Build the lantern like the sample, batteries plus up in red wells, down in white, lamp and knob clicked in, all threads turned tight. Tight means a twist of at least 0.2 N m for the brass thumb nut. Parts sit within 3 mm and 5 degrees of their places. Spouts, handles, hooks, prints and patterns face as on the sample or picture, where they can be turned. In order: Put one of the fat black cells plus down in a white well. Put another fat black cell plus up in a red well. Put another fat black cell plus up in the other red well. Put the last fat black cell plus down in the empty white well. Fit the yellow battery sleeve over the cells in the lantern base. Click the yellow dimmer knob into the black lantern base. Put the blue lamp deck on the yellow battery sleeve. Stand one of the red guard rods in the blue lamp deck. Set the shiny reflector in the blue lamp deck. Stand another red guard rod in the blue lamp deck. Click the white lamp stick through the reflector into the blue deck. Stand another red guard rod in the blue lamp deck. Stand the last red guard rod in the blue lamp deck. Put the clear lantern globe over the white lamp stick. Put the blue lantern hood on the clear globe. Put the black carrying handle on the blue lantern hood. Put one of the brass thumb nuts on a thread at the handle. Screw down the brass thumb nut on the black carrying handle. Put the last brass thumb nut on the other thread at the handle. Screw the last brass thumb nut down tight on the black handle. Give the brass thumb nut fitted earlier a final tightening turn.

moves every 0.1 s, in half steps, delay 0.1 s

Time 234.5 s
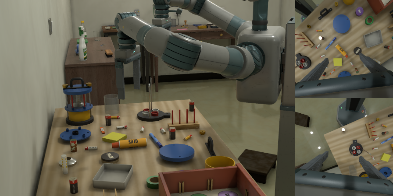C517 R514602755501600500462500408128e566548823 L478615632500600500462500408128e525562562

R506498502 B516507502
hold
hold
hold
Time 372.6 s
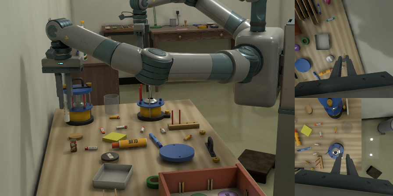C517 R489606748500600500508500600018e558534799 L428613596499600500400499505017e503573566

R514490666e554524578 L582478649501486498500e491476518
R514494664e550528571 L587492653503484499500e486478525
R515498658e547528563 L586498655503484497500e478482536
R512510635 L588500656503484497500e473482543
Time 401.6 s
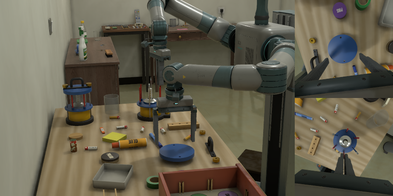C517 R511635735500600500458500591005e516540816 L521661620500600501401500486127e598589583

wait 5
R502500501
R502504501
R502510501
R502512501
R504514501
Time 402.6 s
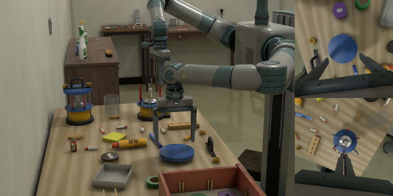C517 R511636735500600500458500591005e516540815 L522661620500600501401500486127e598589583

R504514501
R503514503
R501514503e496506494
R501514503e496506494
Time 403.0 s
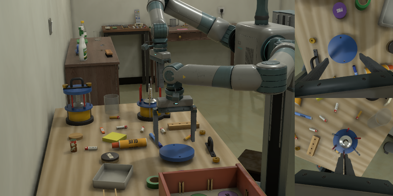C517 R512639735500600500458500591005e515541815 L521661620500600501401500486127e598589583

R501514503e495506496
R501512503
R501498503
hold
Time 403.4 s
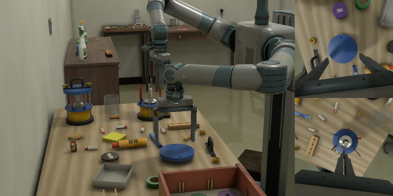C517 R512640735499600500458500591005e515541814 L522660620500600501401500486127e598589583

hold
hold
hold
hold
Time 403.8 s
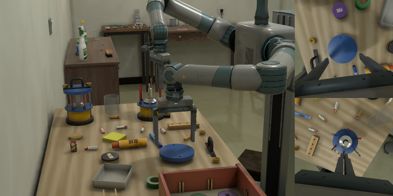C517 R511640735500600500458500591005e515542814 L521661620500600501401500486127e598589583

hold
R502498501500500500512
hold
hold
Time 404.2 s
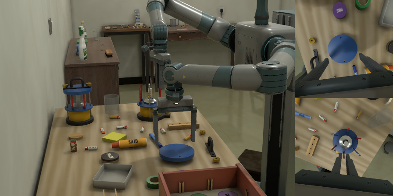C517 R512640735500600500458500591017e515542814 L521661620500600501401500486127e598589583

hold
R501496503
R501486503
R501470503500500500503
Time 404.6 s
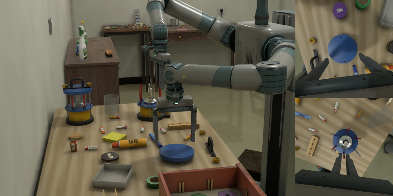C517 R512640735500600500458500591017e515542814 L521661620500600501401500486127e598589583

R497442503500498500500
R485422507500496500512
R459414512500488500500
R428422520500482500527
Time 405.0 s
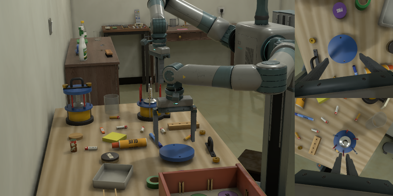C517 R510631735500600500456500590029e517539816 L522661620500600501401500486127e598589583

R391448527500472500500
R363470533500466500516e484536513
R346490538500462500500e477546504
R341496540500462500516e475548493
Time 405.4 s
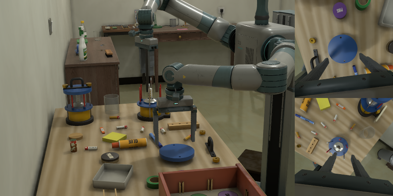C517 R493623739500600500443500582060e517540820 L522661620500600501401500486127e598589583

R339498541499460502500e471550480
R343504541499462502511e471548470
R355522537501464503500e469554463
R375546531501470503503
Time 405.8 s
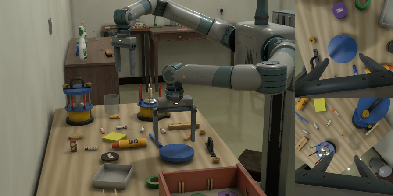C517 R467623745501600500427501568087e513548819 L521661620500600501401500486127e598589583

R408578523501476503500
R439602515500484504500
R469606509
R487594506
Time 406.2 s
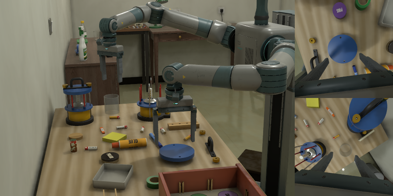C517 R452635749501600500419501558090e508558814 L521661620500600501401500486127e599589583

R497566501
R502542501
R502522501
R502510501500500500500
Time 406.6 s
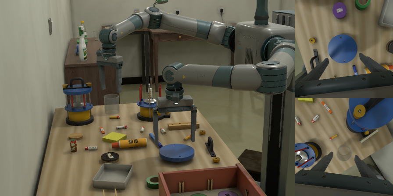C517 R451646749500600500418500558090e506564814 L521661620500600501401500486127e599589583

hold
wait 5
R504496501
hold
hold
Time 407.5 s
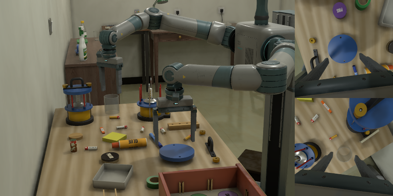C517 R451647749500600500418500557090e506565814 L521661620500600501401500486127e599589583

hold
R501500503
R500512504
R500526506
R502540507
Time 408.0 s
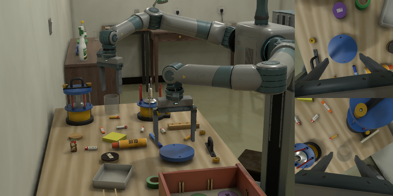C517 R451647749500600500418500557090e506565814 L521661620500600501401500486127e599589583

R502546505
R503546503
R501538503e495520492
R501524503e495512490
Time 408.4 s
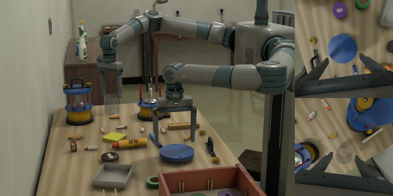C517 R451654750500600500418500557090e505569814 L521661620500600501401500486127e599589583

hold
hold
R502500501500500500481
hold
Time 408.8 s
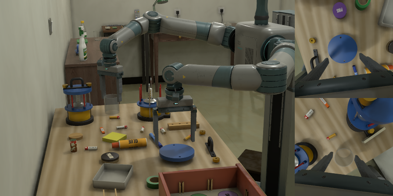C517 R451657750500600500418500557090e505570814 L521661620500600501401500486127e599589583

hold
hold
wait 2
R501486503
R501470503
